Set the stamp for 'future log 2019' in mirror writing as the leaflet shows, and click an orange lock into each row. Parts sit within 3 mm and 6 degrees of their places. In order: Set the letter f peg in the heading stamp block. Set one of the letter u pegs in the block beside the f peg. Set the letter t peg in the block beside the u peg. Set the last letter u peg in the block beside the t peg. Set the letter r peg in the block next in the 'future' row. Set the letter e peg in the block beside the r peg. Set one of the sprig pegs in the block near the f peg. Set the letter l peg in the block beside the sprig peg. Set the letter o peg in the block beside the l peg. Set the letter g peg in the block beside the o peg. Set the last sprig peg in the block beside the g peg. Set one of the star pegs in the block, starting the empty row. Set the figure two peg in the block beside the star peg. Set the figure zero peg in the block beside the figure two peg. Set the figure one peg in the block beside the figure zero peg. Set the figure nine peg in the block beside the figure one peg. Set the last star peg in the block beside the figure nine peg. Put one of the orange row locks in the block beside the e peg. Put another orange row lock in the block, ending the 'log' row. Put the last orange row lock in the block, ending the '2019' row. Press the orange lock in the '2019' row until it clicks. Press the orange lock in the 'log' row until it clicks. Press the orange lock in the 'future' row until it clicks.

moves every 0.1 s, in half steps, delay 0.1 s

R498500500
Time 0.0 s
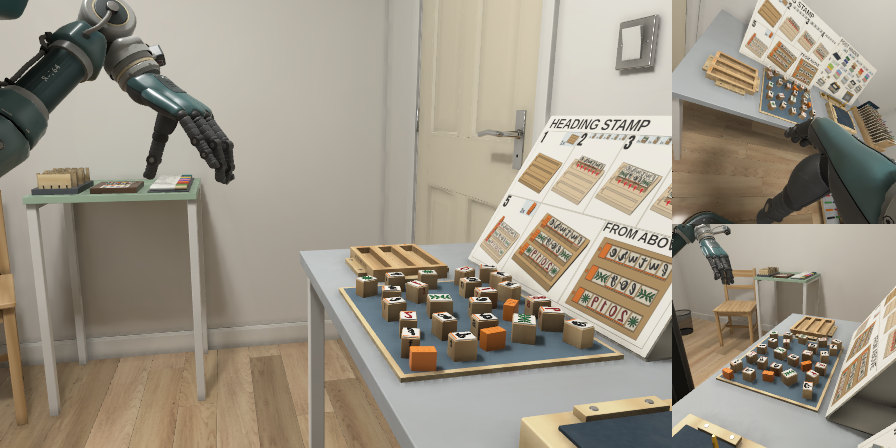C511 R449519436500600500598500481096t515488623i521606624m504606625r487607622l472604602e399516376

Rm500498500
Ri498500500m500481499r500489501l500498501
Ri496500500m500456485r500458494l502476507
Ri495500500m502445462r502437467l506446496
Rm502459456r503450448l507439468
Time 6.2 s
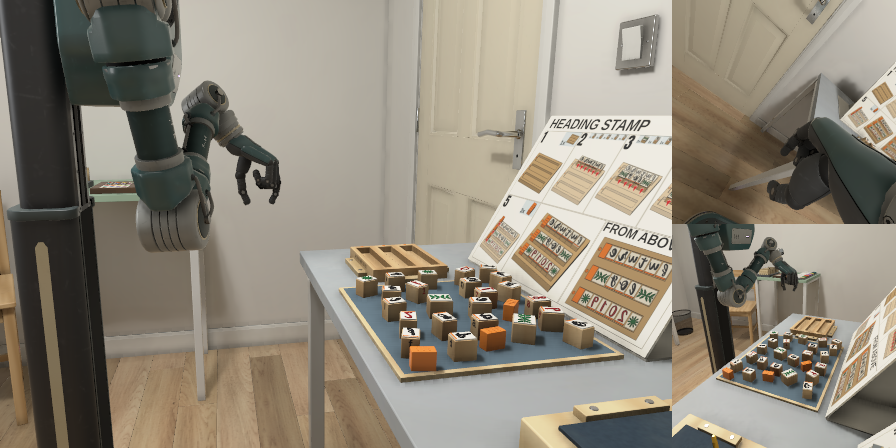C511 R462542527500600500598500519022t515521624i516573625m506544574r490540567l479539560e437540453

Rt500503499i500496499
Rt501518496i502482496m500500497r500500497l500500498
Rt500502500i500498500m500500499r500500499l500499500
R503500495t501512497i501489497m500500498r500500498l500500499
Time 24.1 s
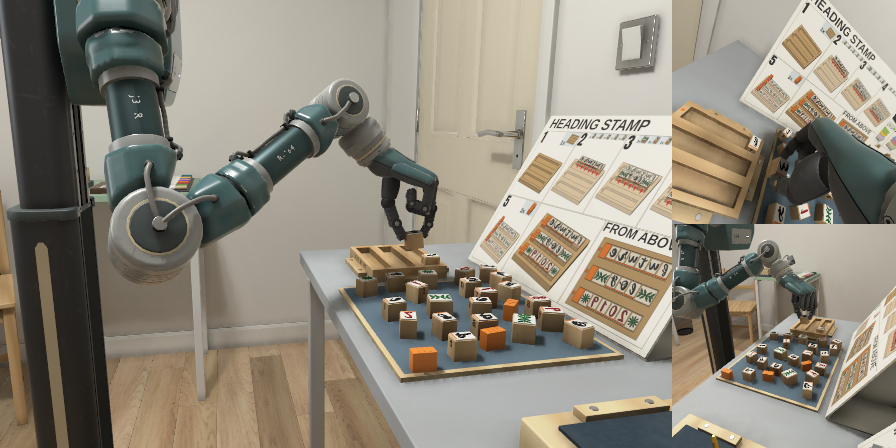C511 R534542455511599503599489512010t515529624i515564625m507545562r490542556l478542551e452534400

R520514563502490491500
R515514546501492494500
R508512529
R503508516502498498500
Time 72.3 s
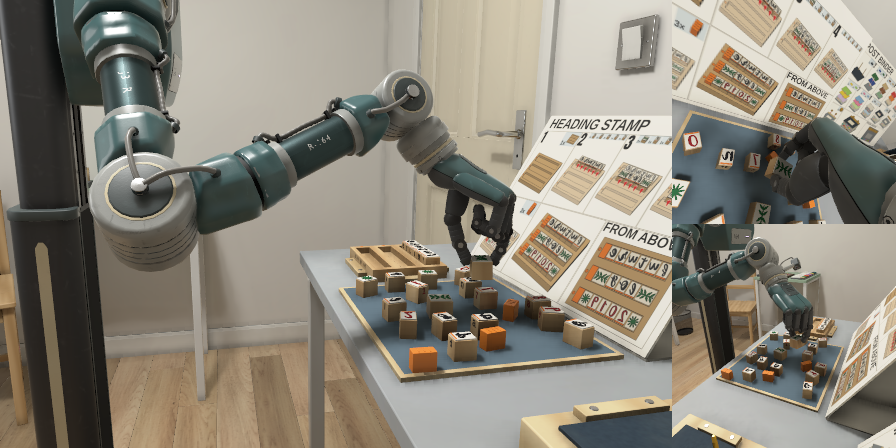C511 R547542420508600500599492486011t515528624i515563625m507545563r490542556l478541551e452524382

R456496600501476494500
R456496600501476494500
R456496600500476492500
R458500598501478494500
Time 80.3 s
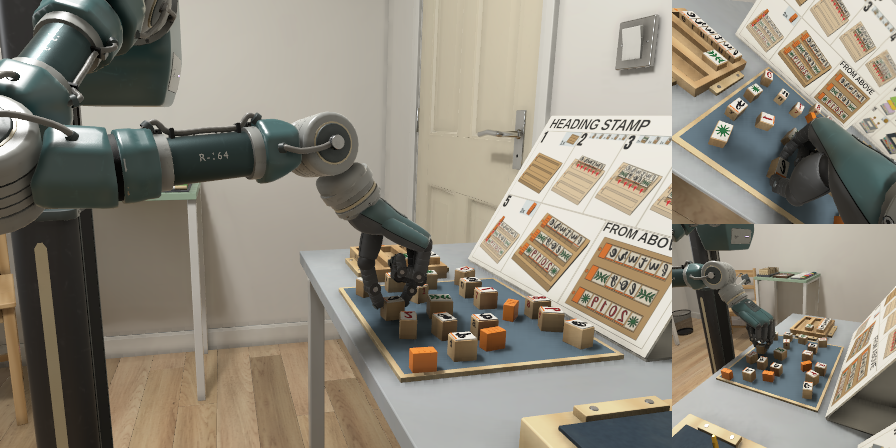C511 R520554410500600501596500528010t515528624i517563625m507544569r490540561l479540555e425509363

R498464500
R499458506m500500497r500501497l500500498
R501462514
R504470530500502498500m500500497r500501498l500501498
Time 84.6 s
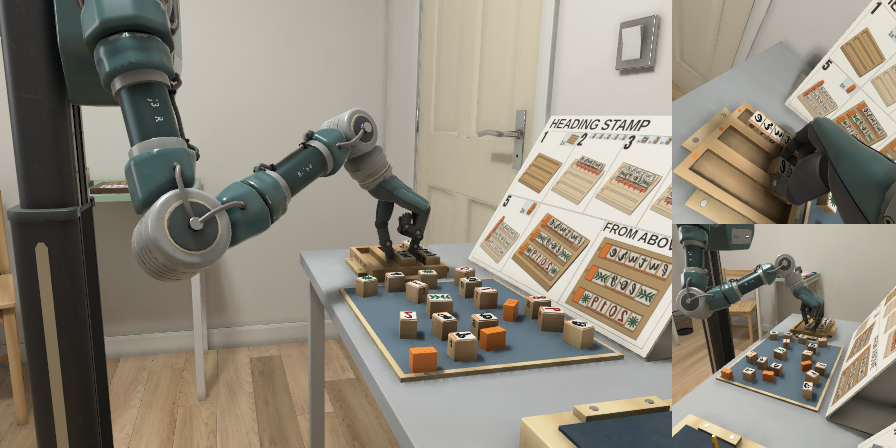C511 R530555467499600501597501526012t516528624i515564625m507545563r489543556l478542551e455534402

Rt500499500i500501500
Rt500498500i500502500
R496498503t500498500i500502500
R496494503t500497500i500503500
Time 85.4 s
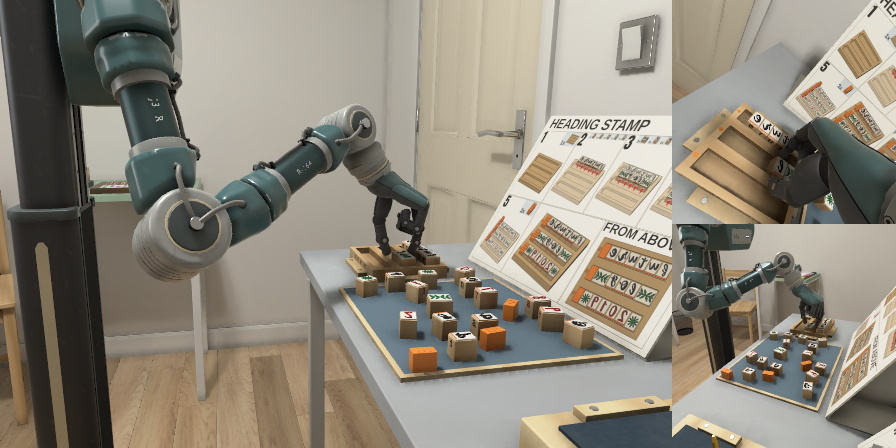C511 R530552467499600501597501526018t516524624i515569626m507545564r490543556l478542551e456534402

R503470493500504500500m500500506r500499504l501498506
R509474482500510500500r500499506l501499503
R518480466500518500500r500499505
R527486450500526500500m499500502l500500502
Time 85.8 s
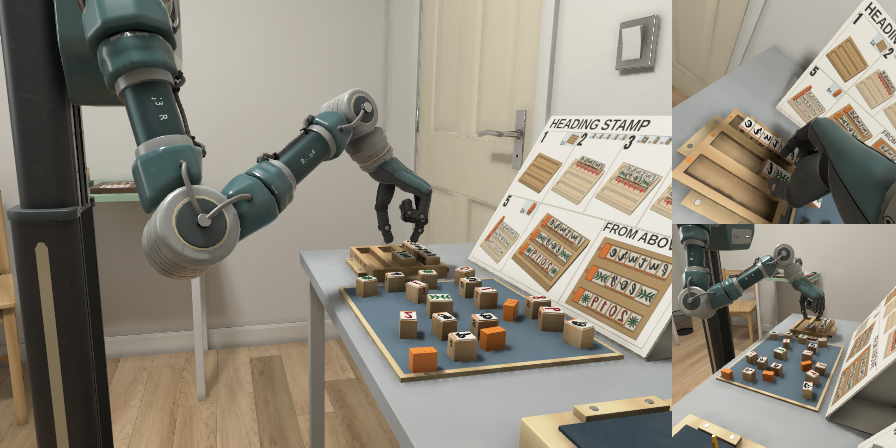C511 R532546463499600502598501518018t515524624i515569626m507545570r490540564l478540557e458533402

R539492427500538500500
R548496411500546500500m500500502r500500501
R551498405498550500500
R553498406498552498500
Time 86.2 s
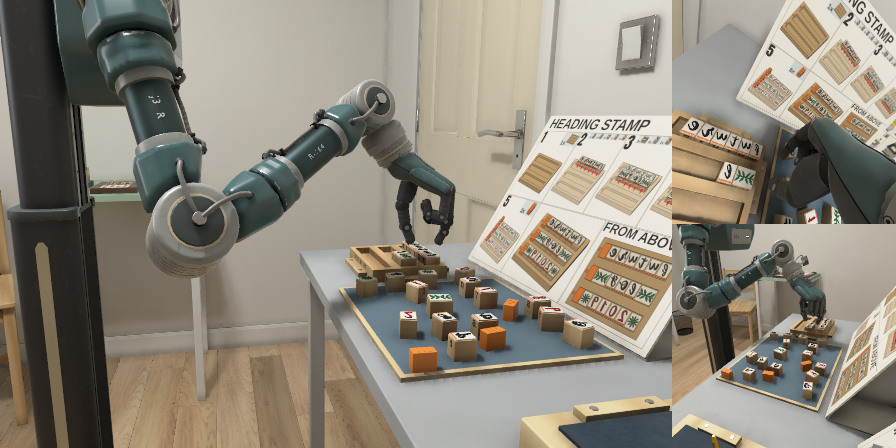C511 R540545448499600503600502491018t515524624i515569626m506545572r490540566l478540558e459532400

R551498407498552498500m500499501l501499501e519490494
R551498405498550498500
R552496402498550498500m500499501
R551498405500550500500m500500501
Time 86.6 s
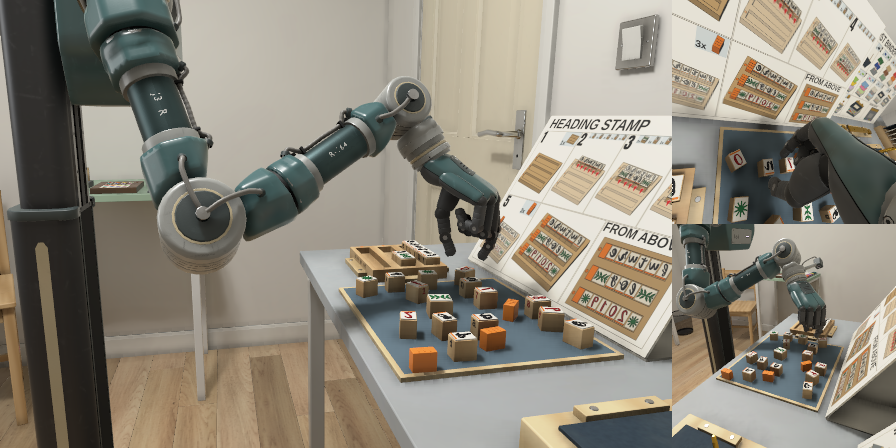C511 R552545427500600502589501455017t515524624i515569626m506544573r490540566l479539559e464530400

R551498407500552500500
R551498407498552498500
R548502413498548498500
R544506420498542498500
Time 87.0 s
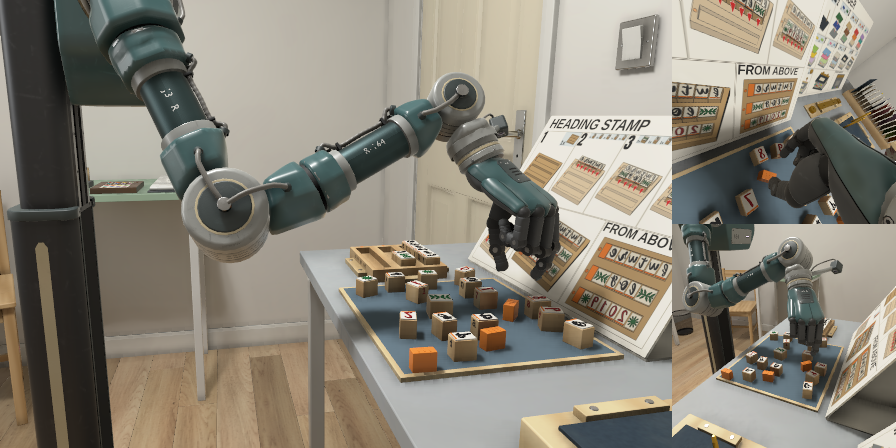C511 R563545406500600503566502425017t515524624i515569626m507544574r490540566l479539559e473526402

R534510434498534498500
R527512450498528498500e529480501
R518512468498518498500
R510508480498510498500
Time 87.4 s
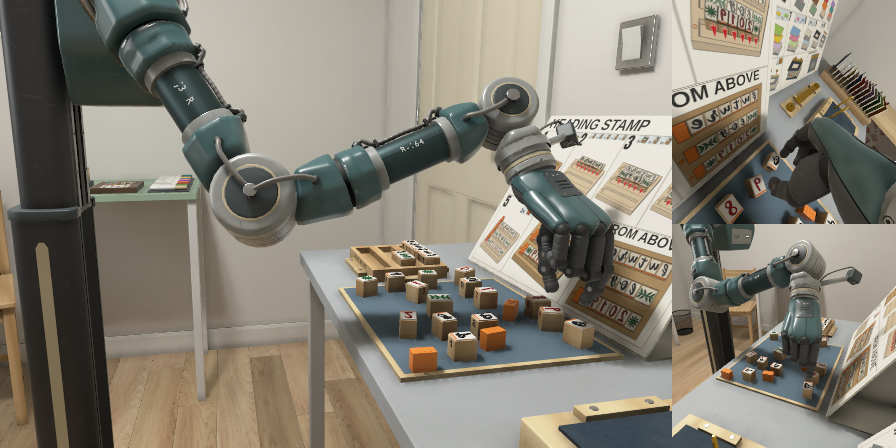C511 R571548393501600502546502411017t515524624i515569626m507544574r490540566l479539559e479522403

hold
R498498500500502500500
hold
hold
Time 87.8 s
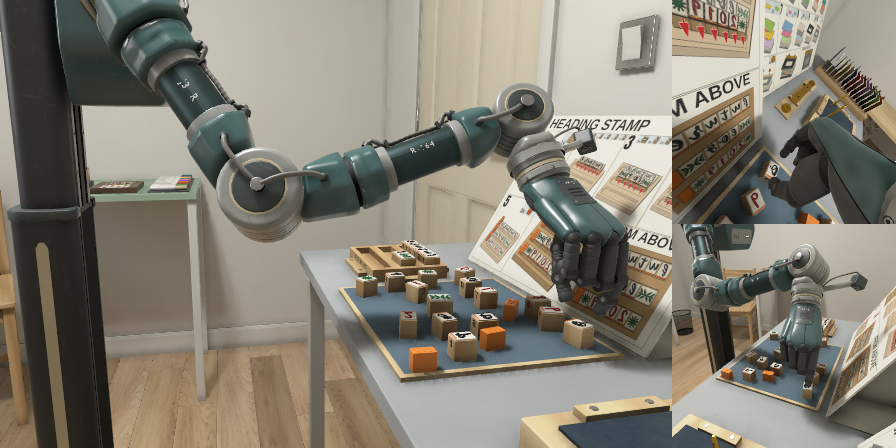C511 R572549391501600502543501410017t515524624i515569626m507544574r490540566l479539559e479522403

R500508502t500499500i500501500
R500520502498498498500
R498524502
R496524503
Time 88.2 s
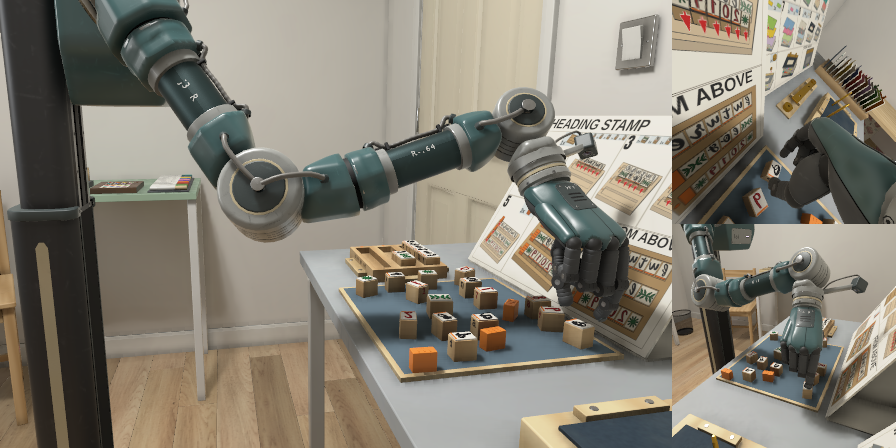C511 R572552391502600501544500410019t515523624i515570626m507544574r490540566l479539559e479523403

R498520502
R498514502
R498506502
hold
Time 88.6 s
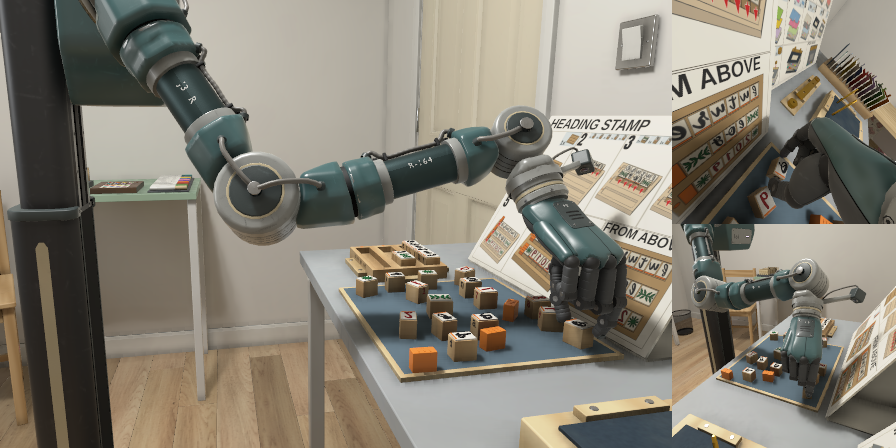C511 R572556391502600501544500410019t515523624i515570626m507544574r490540566l479539559e478524404

hold
hold
Rt500505500i500494500
hold
Ri500494500
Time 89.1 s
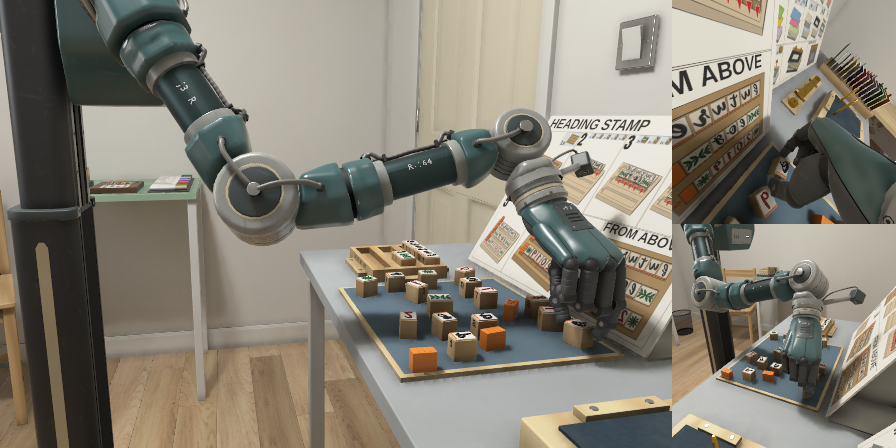C511 R572556391502600501544500410015t515526624i515568626m507544574r490540566l479539559e478524404

Rt500501500i500496500
Rt500507498i501491497m500500499r500500499
Rt501515496i502484495m500500497r500500497l500500498
Rt502522493i503479492l501500497
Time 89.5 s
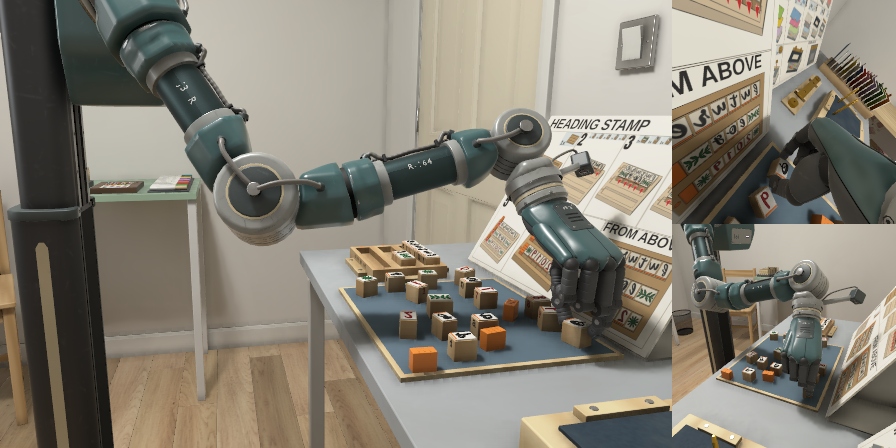C511 R572556391502600501544500410011t515527624i515563625m507544572r490540564l479539558e478524404

Ri503481493m500500497r500500497
R498494500t502522493i504480493m500500497r500500497l501501497
R498486500m500500497
R498474500m500500497r500500497l500500498
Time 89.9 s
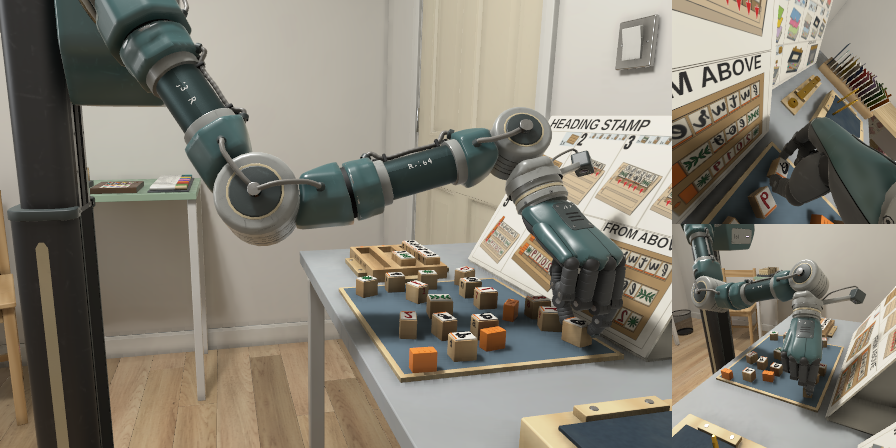C511 R572555391502600501544500410010t515528624i517563625m507544569r490540561l479540555e478523404

R498462502m500500497r500501497l500500498
R495458507500498500500
R491462514500494500500m500500497r500501498l500501498
R483470526498488500500
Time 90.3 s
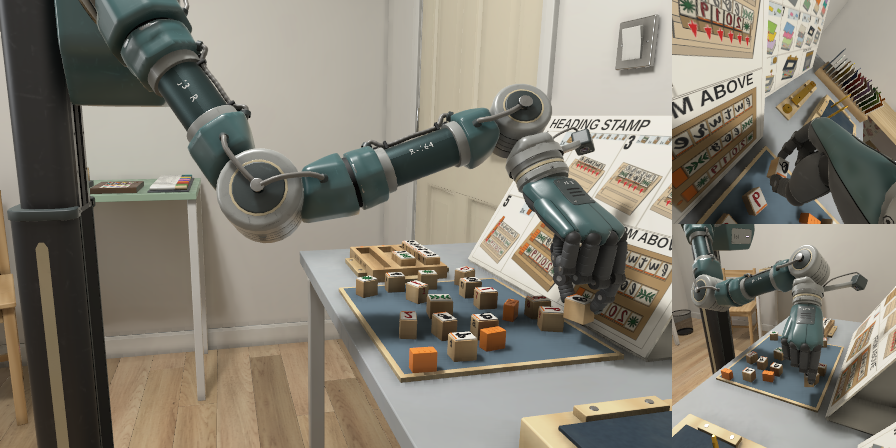C511 R572547392502600501546500411010t515528624i517563625m507544566r490541558l478540553e479522403

R475476541498482498500m500500497r500501498l500501498
R465484562498474498500
R455490582497464496500e460522492
R449494593495458497500t504521493m500501499r500501499l500501500e455522490
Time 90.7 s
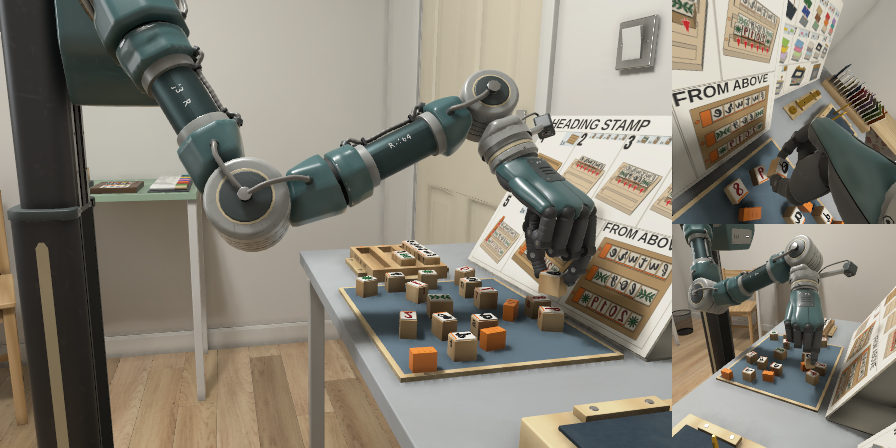C511 R565543405504600499562497421010t515528624i517563625m507544563r490541556l478541551e473526402

R447496594495458497500e458522494
R449498593497458496500e460520495
R449498593497458496500e463516497
R447496594497458496500e467512496
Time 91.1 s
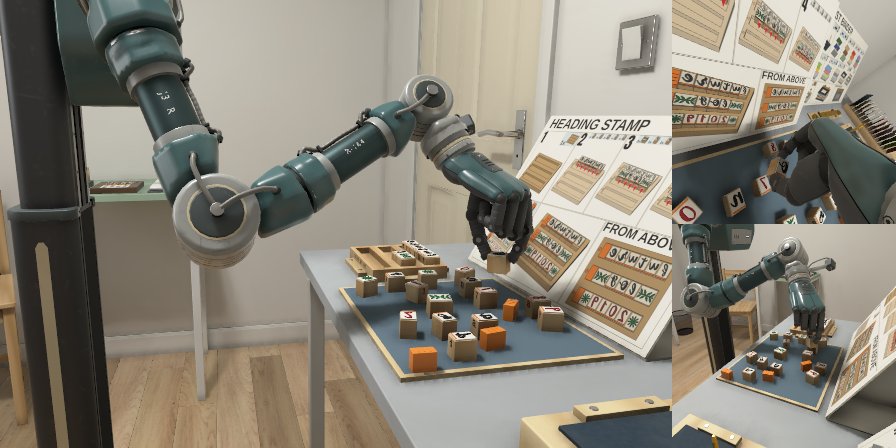C511 R553542427508600497585492448011t516529624i517564626m507545562r490542556l478542551e464531401

R447496594499458494500
R449496593499458494500
R449496593499458496500
R447498594499456496500
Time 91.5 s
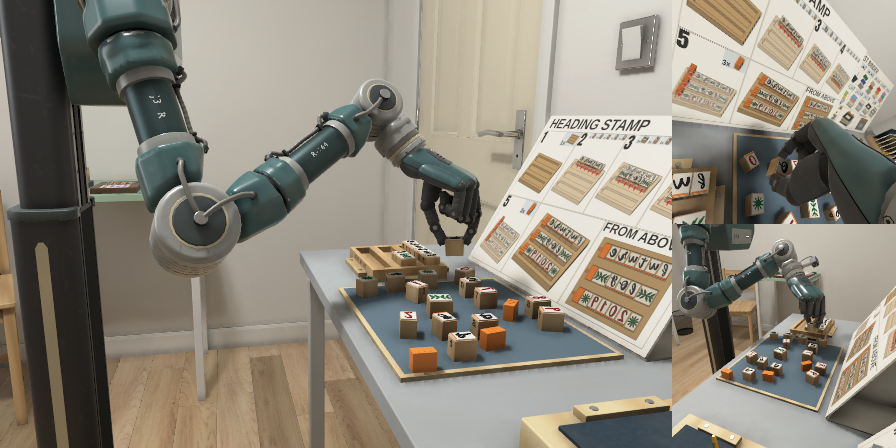C511 R542542447512599499597488477011t516529624i517564626m507545562r490542556l478542551e458533402

R447498594501456494500
R450500589501460494500e487504498
R453504582501464496500
R461510571501468496500
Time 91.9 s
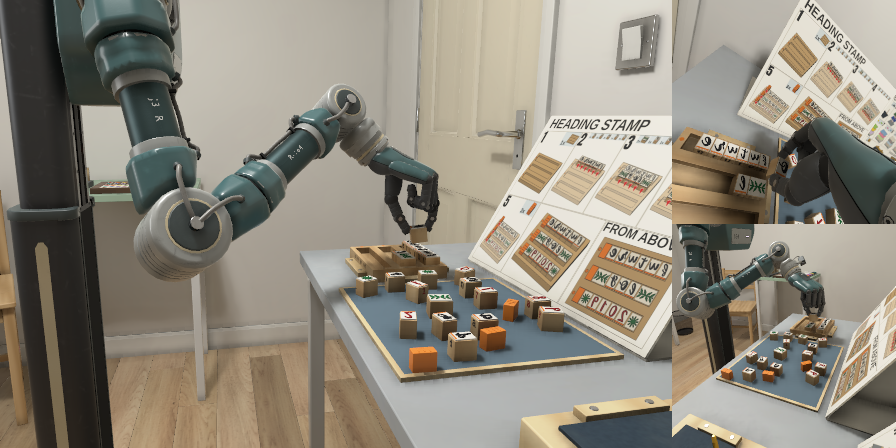C511 R532542466516599503598484506011t516529624i517564626m507545562r490542556l478542551e455534402

R466516557501472496500
R475516541502480498500
R483514526502488500500
R491510516502494500500
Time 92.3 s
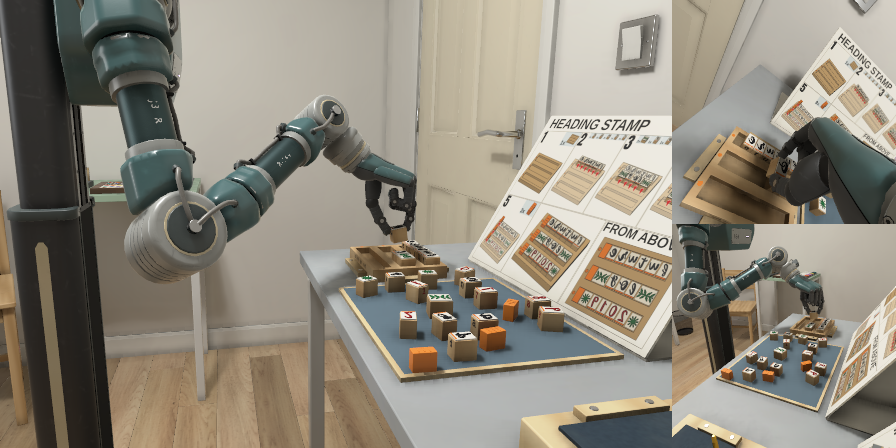C511 R528545473517598505597482518011t516529624i517564626m507545562r490542556l478542551e453535403

R495504507t504521493i501479492r499501500
hold
hold
R498508500500502498500
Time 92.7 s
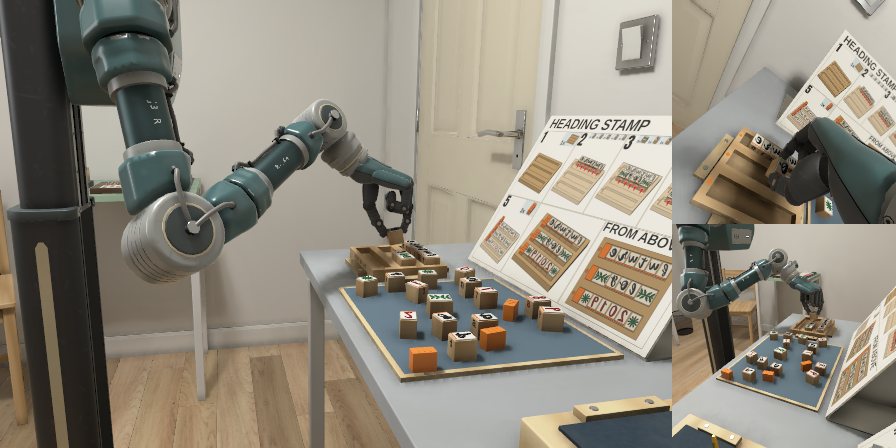C511 R528546474517598506597482519011t519529624i515563625m507545562r490543556l478542551e452535403

R498518498498504498500t500521494i503480493
R498522500498504498500
R498520502
R498514502
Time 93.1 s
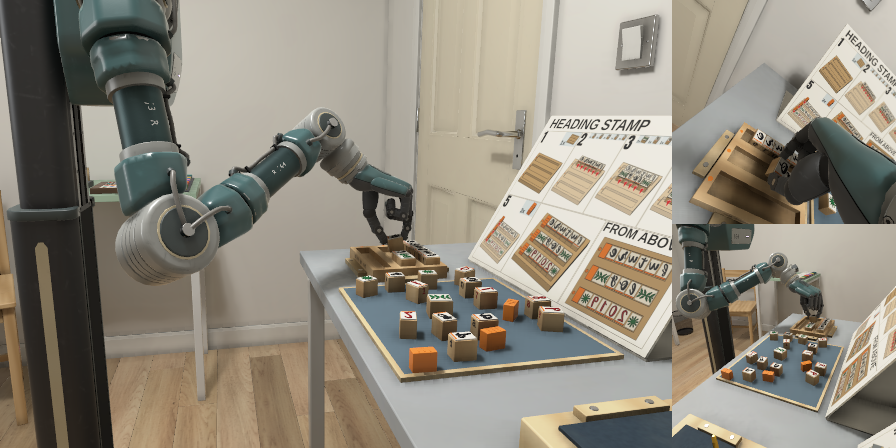C511 R528551474519598505597481517011t518529624i515564625m507545562r489543556l478542551e450536403

R496510501
R494506499
R494504499500500502500
R498506498498500511500t500520493i504479492
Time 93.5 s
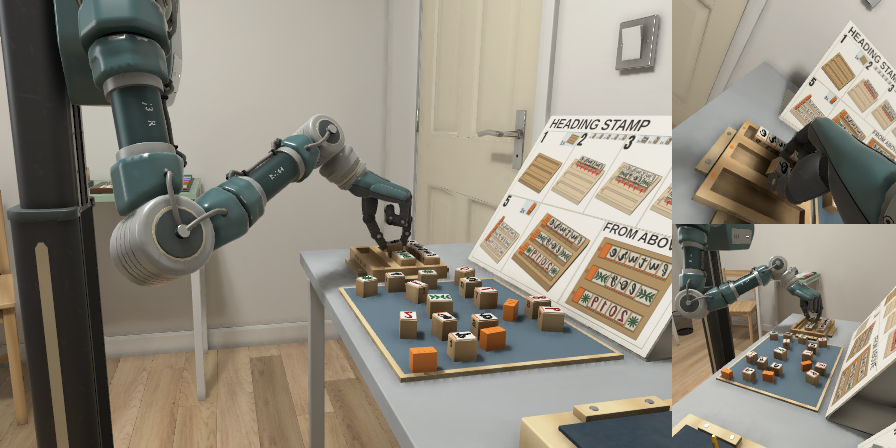C511 R527552474518598505597481517010t518529624i515564626m507545562r489543556l478542551e449536402

R504508497496500519500
R507510497494500524500
R506510497496500521500
R504508497496500513500
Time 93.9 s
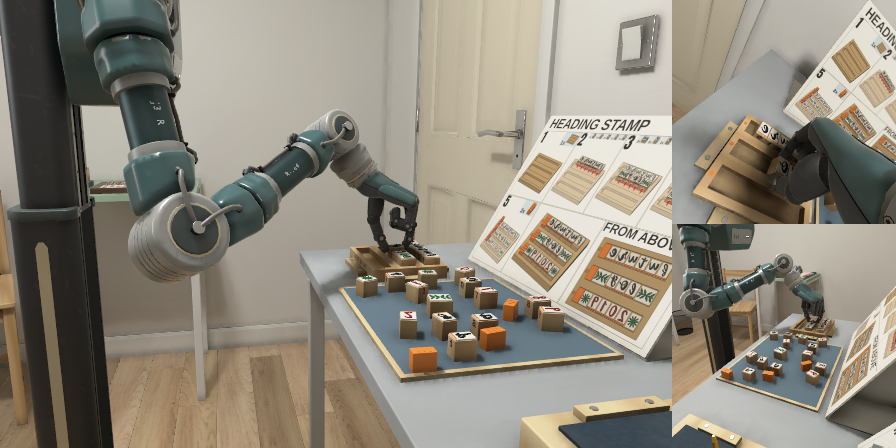C511 R528554473504600502598496517010t517529624i516564625m507545562r489543556l478542551e455535405

R502504498
hold
hold
R496500499t500515496i502483495
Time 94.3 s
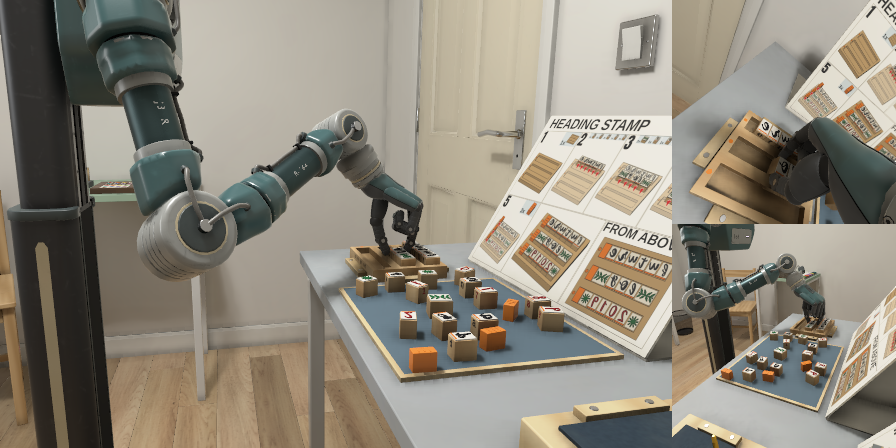C511 R529555472502600501598498517010t517529624i516564625m507545562r489543556l478542551e455535406

R494500499t500505499i500494499
Rt500499500i500501500
Rt501498500
R496496501t501498500i501501500
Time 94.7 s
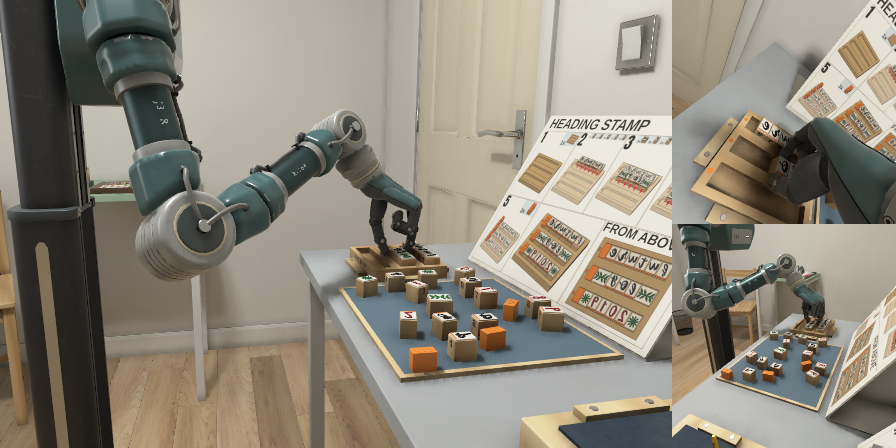C511 R528555472502600501598498517014t516528624i516567626m507545562r489543556l478542551e455535405

R498492500t500497500i500501500
R498488500t500497500i500501500
R498484502i500501499
R498476502m500499502r500499502l500499501e516494499
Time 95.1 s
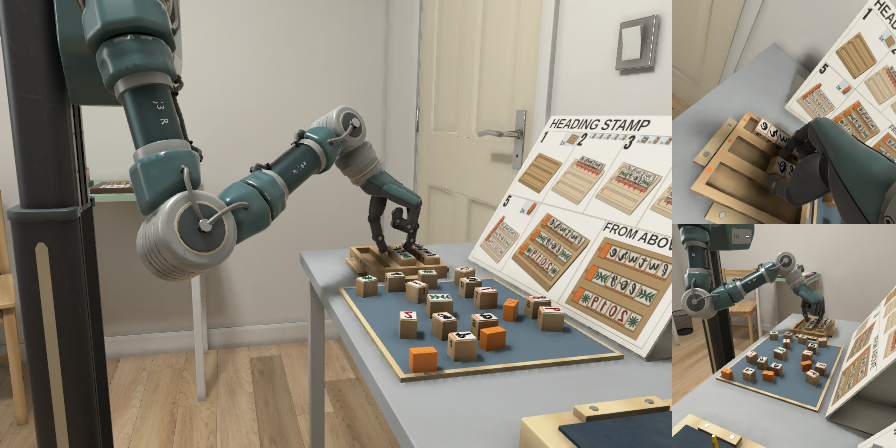C511 R528552472502600501598498517017t516525624i516568626m507545562r489543556l478542551e456535405

R498470500t499499500i499501500m500499506r500498503l501498503
R500470492500506500500m500500507r501497504l501498505
R500474482500512500500m500500506r500499506
R501480461500522500500m499500506
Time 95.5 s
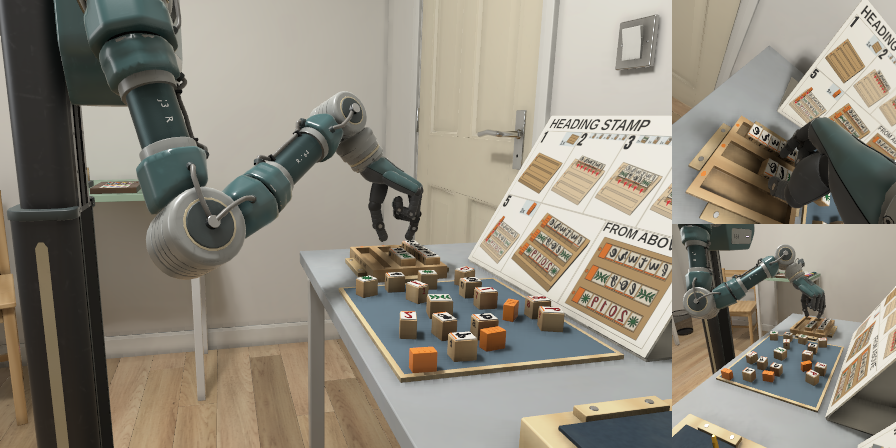C511 R529547470502600501599498513018t516524624i515570626m507544569r490540561l478540556e458534405

R503486440500532500500m499500502r500499503l500500502
R504492416500546502500m500500502r500500502
R507496399498556502500m500500502r500500502l500500502
R508498393498560500500m500500502
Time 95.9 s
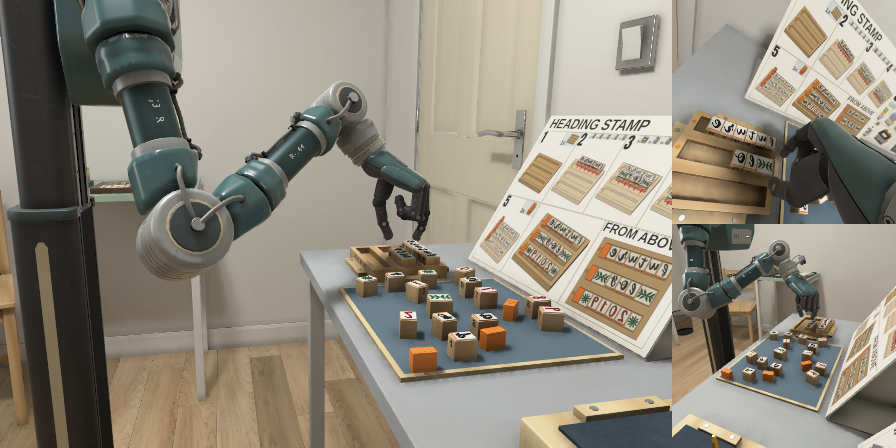C511 R530545453501600502598499481018t516524624i515570626m506544573r490540565l478540558e454535402

R507498391498560500500
R507500389498560500500m500500501r500500501e487498484
R507500389498562500500l501499501e493496485
R507500391500562500500e498496490
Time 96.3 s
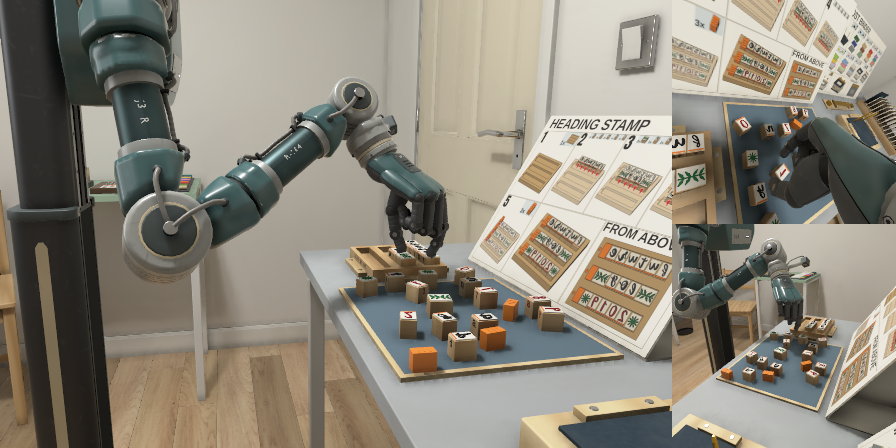C511 R532545428501600501580500440017t516524624i515570626m506544574r490540566l478540559e451534399

R508500393500560500500
R506504397498556500500
R506508407498552500500
R506512424498544500500
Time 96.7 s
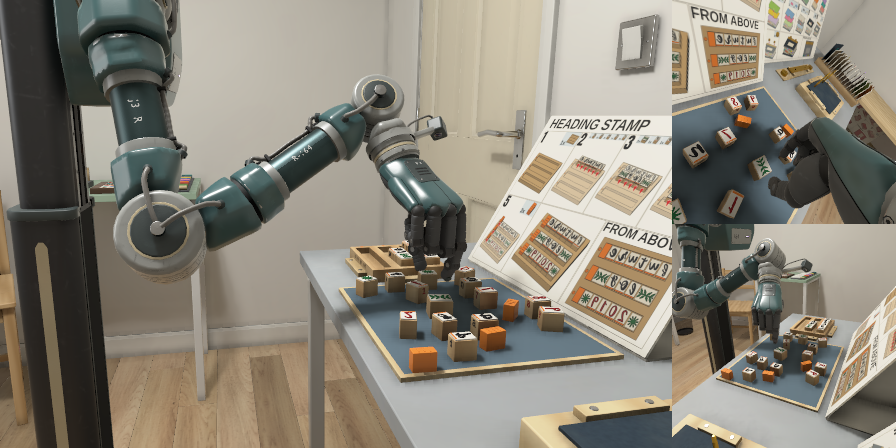C511 R534546404501600502545501411017t516524624i515570626m506544574r490540566l479539560e451534399

R503514442498534500500
R503512461500522500500
R500508478500512500500
R498502490498506500500
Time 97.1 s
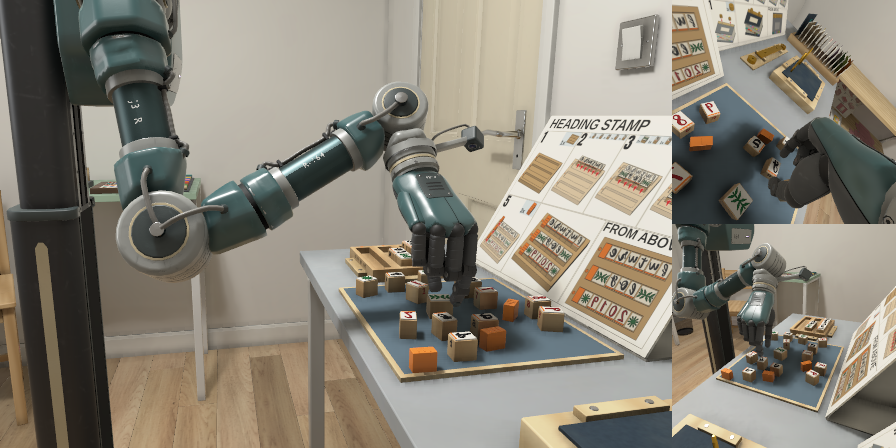C511 R534549396501600502532501405017t516524624i515570626m506544574r490540566l479539560e452534399

hold
hold
hold
R500508500500500498500t500499500i500501499
R500520500502502498500
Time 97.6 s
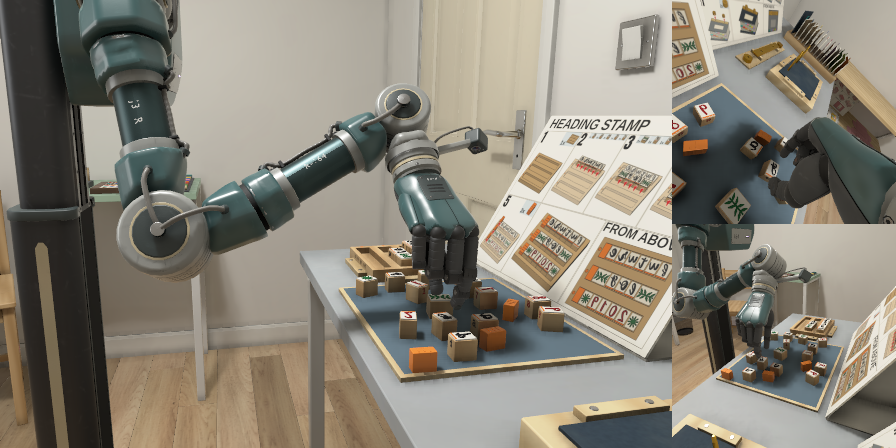C511 R534549396501600501531500405017t516524624i515570626m506544574r490540566l479539560e452534400

R500526502i500501500e490502500
R498524502t499499500
R498520502
R496514503
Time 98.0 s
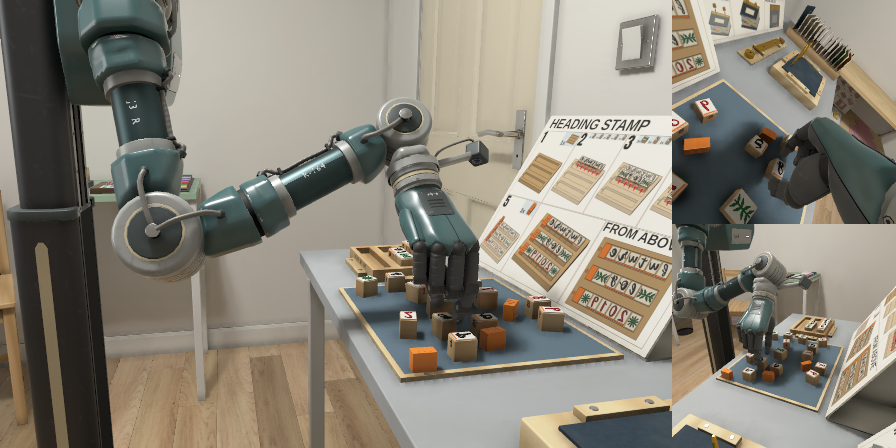C511 R535554396502600502530501405019t515523624i515571625m506544574r490540566l479539560e450535400

R498506502
R498502500
hold
hold
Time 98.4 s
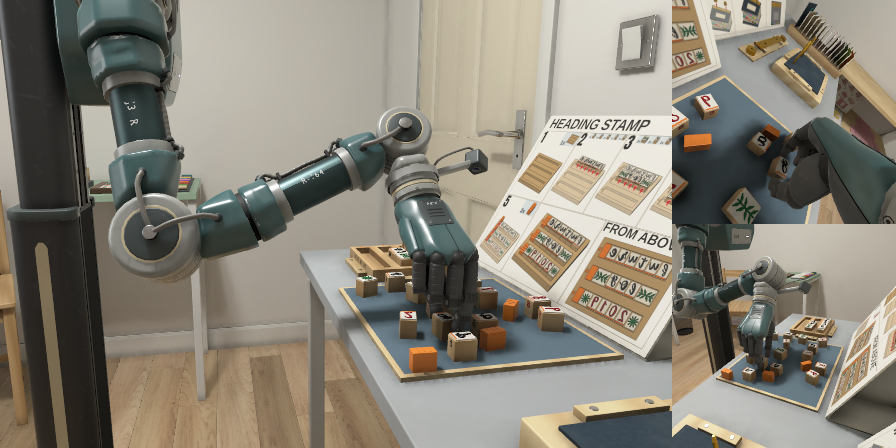C511 R535556396502600502530501405019t515523624i515571626m506544574r490540566l479539560e449535400

Rt500502500i499497500
Rt500505500i499495500
Ri500494500
Rt500504500i500494500
Rt500503500i501494500
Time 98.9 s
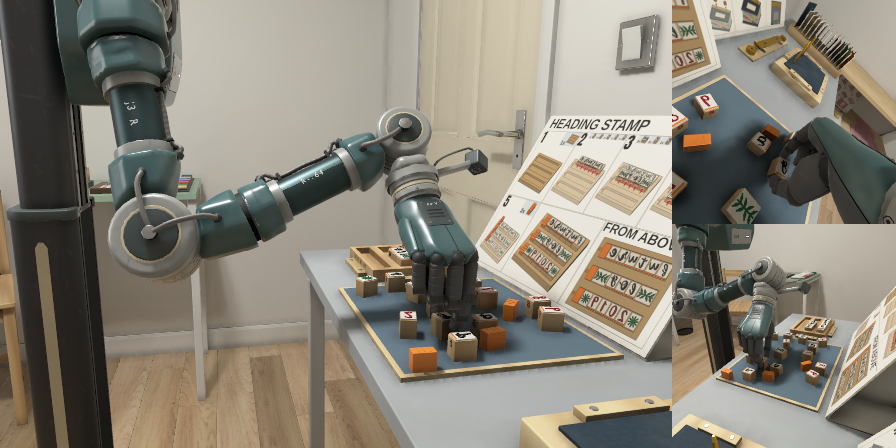C511 R535556396502600502530501405013t515527624i515566626m506544574r490540566l479539560e449535400

Ri501495499
Rt501511497i502488496m500500498r500500498l500500498
Rt502519494i503481493m500500497r500500497
R498498502t502522493i503480493m500500497l501500497
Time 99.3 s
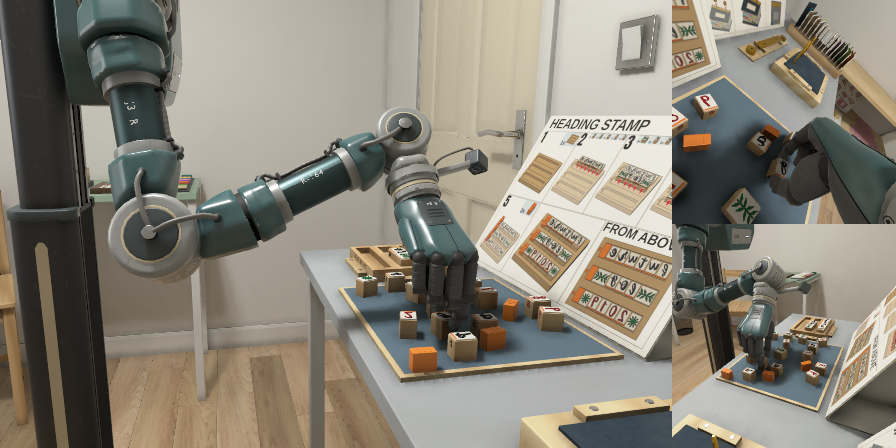C511 R535556396502600502530501405011t515528624i516563625m506544572r490540564l479539558e449535400

R498490502t502522493i503480493m500500497r500500497
R498480502m500500497r500500497l501501497
R498468500m500500497r500500497
R498460502m500500497r500500497l500500498
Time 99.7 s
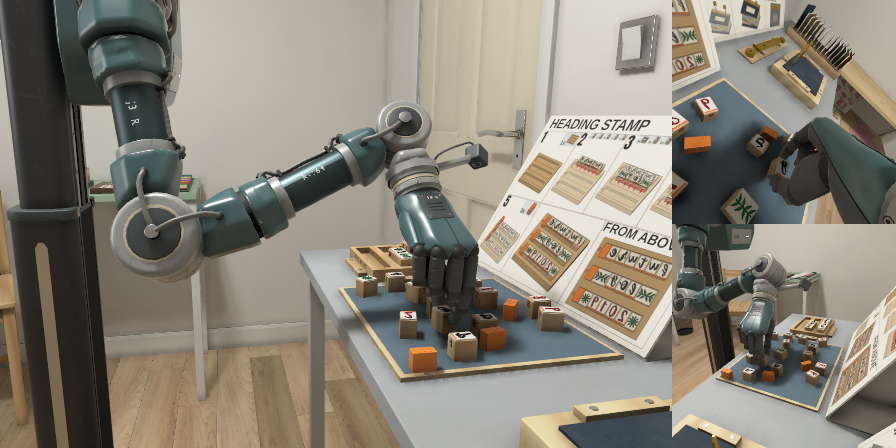C511 R535551396502600502530501405010t515528624i516563625m506544568r490540561l479540555e451535400

R498460511498496498500m500500497r500501497l500500498
R496466521498490498500
R493474540498480500500m500500497r500501498l500501498
R491480559498470498500e499498494
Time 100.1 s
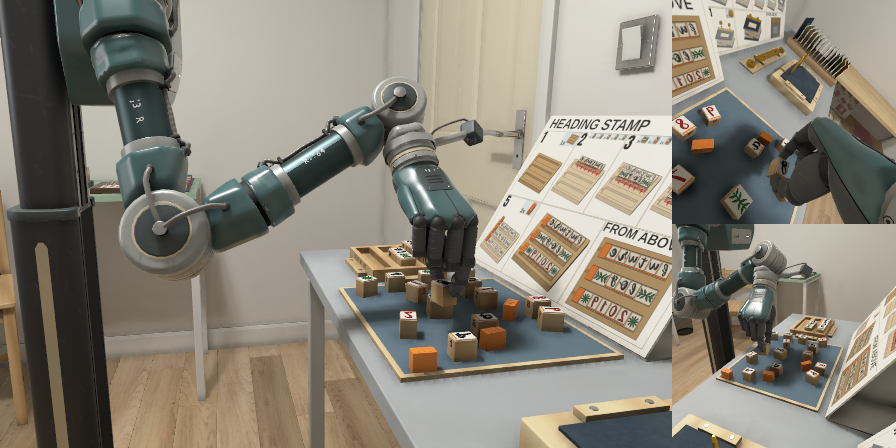C511 R534545402502600500540499408011t515528624i515563625m507544565r490541558l479540552e453534400

R489486582495460497500m500500497r500501498e493500495
R486492598495450497500e490502500
R486494607495446497500m500501499l500501499e491504504
R486496609497446496500r499501499e494502503
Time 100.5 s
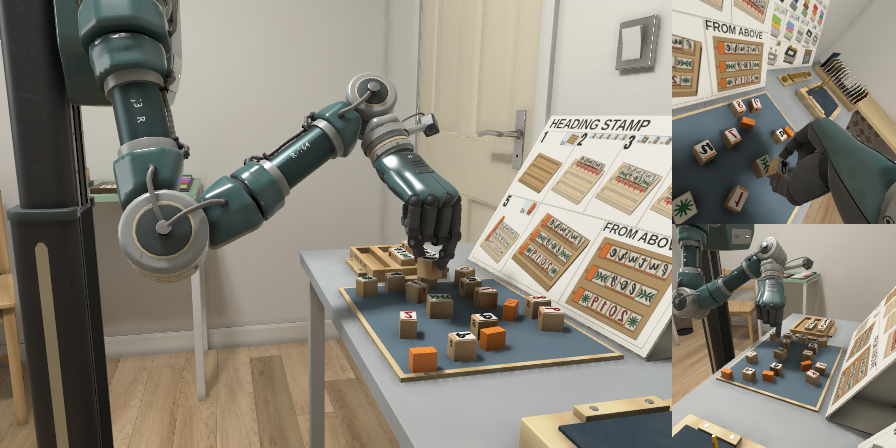C511 R532543420505600498567495426011t515528624i515563625m507544563r490542557l478541551e451534399

R486496609497446494500e498502502
R488496606497446494500e501502504
R488496606499446494500e505502507
R488496606501446494500e507500507
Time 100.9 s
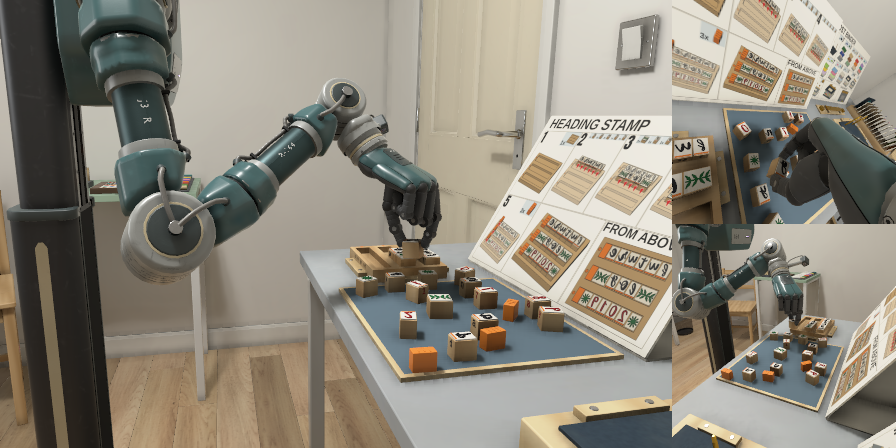C511 R530542446510599498592490462011t515528624i515563625m507545563r490542556l478542551e452535401

R486496607501446494500e512500508
R486496605501446494500e514498509
R488502598501450494500e514498509
R489510590501454494500e512498508
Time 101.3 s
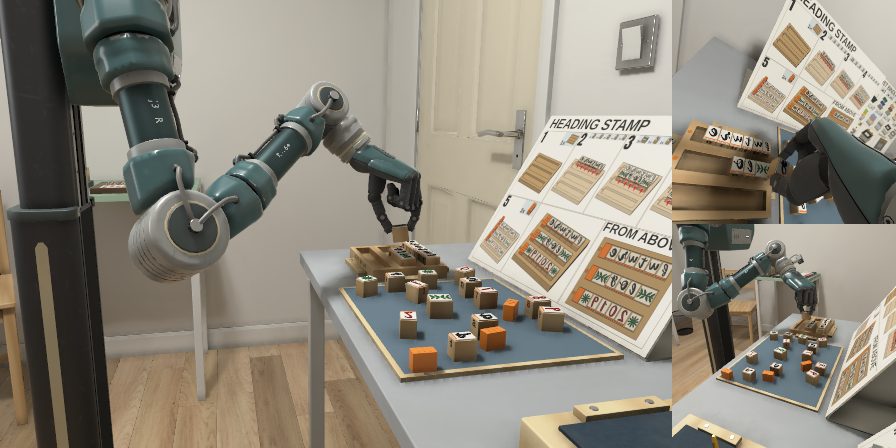C511 R528542467515599502599485499011t515528624i515563625m507545563r490542556l478542551e455535403

R492514573501462496500e509500504
R493516556502470498500e506500501
R495516540504480497500e502500500
R497512525502488498500e500500498
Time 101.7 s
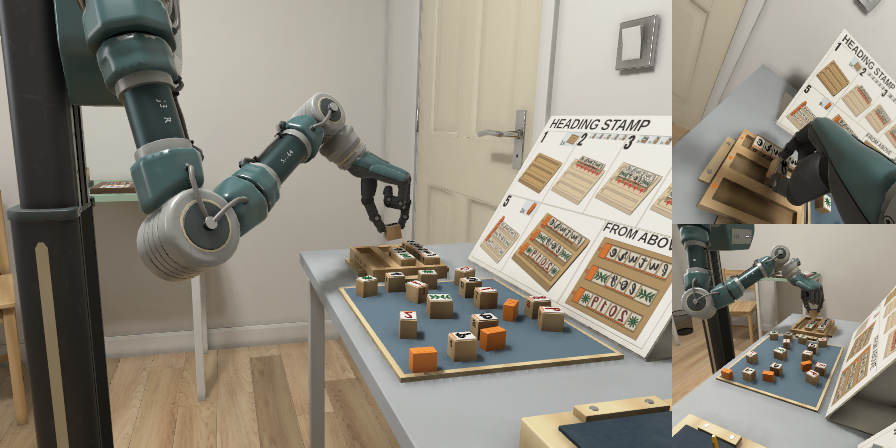C511 R527545478516599505597483518011t515528624i515563625m507545563r490542556l478542551e456535404

hold
R499500504
R498500502502500500500
hold
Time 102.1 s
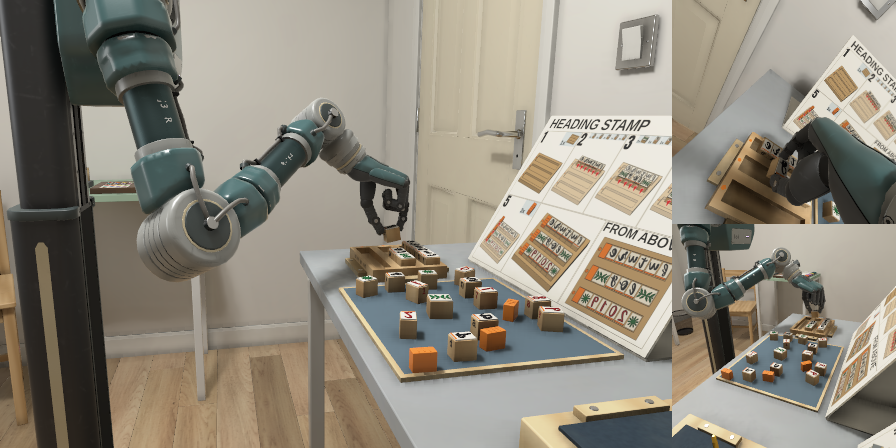C511 R526546479516598506596483520011t515528624i515563625m507545563r490542556l478542551e456535404

hold
R498508500500502500500
R500518500500506500500
R500522500
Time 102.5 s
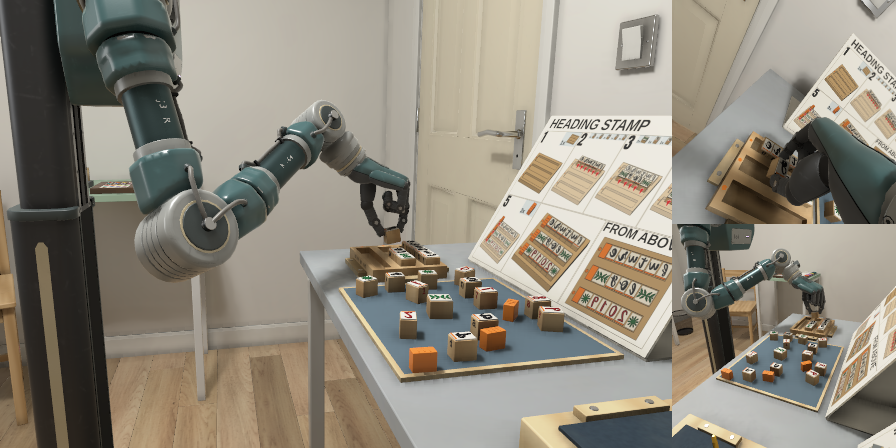C511 R527549479516598506597483517011t515528624i515563625m507545563r490542556l478542551e455535405

R498520500
R498514500
R496510501t503522493r500501500
R494506501
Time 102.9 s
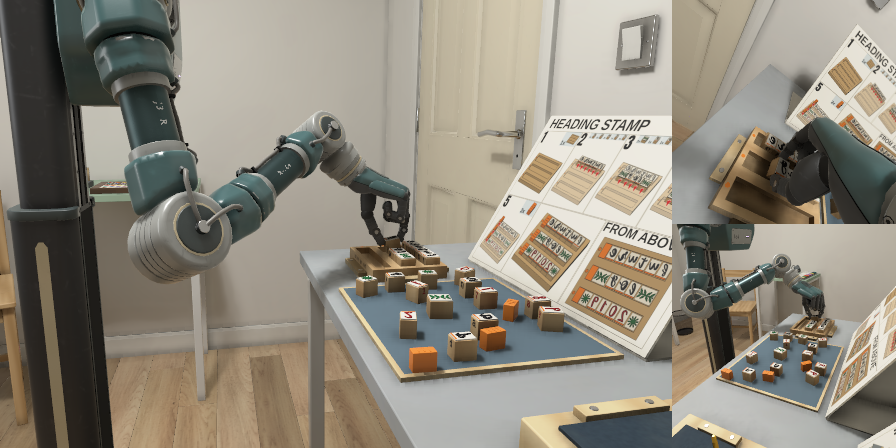C511 R527552479516598506597483517011t515528624i515564625m507545563r490542556l478542551e454536404

R494504499
R500504498498500511500
R506508499496500519500
R508510498494500522500
